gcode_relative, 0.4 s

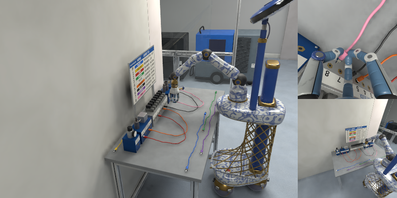R 601 46 890, 2 0 -100, -23 97 0, 6, tips 0 -18 146, 7 5 145, -4 6 143. Base. Camera 29 1947 1928, 36 -82 -45, -93 -37 -7

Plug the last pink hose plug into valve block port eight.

G91 G1 X10.7 Y-2.3 Z-12.5 A0.1 B0.0 C-2.9 S29.7
M100 (thumb) 0.0 7.7 -6.4
M100 (index) -7.8 -4.4 -10.7
M100 (middle) 7.1 -4.0 -9.9
